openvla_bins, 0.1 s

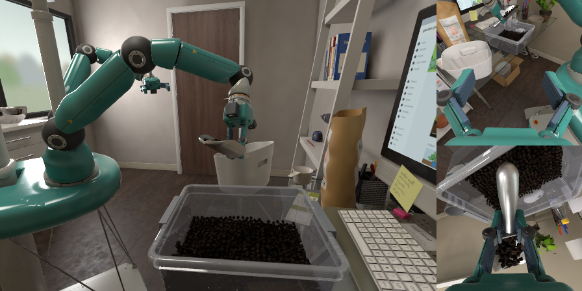R 46 19 597, -9 95 -30, 86 -8 -51, 17. L -281 -258 1044, 46 48 -75, -89 21 -41, 96. Camera 427, -2 -97 -26

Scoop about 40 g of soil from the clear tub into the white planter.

128 122 142 131 122 125 0 128 128 128 128 128 128 255
